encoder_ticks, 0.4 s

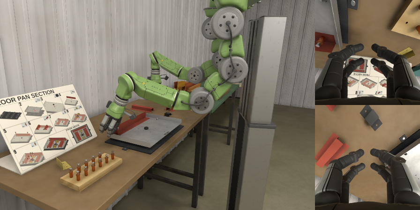R joints 27 -22 66 67 123 145 -22, 420 -368 984, 0 0 -100, -46 89 0, 12, tips 18 -14 147, 18 14 146, -18 14 147, -18 -14 147. L joints -1 -14 41 81 33 -101 -65, 558 182 947, 42 -5 -91, 13 99 1, 15, tips 19 15 147, 18 -16 146, -18 -15 146, -18 15 147. Torso joints 824. Base. Camera 212 1151 1352, 12 -96 -27, -99 -13 2
2355,1802,2795,2815,3445,3695,1799,12,18,-14,147,18,14,146,-18,14,147,-18,-14,147,2042,1894,2515,2967,2429,903,1304,15,19,15,147,18,-16,146,-18,-15,146,-18,15,147,824,0,0,2048

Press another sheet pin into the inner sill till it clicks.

2522,1794,2784,2827,3448,3684,1793,12,18,-14,147,18,14,146,-18,15,146,-18,-13,147,2135,1895,2517,2963,2434,908,1287,16,19,16,147,18,-16,146,-18,-15,146,-18,15,147,824,0,0,2048
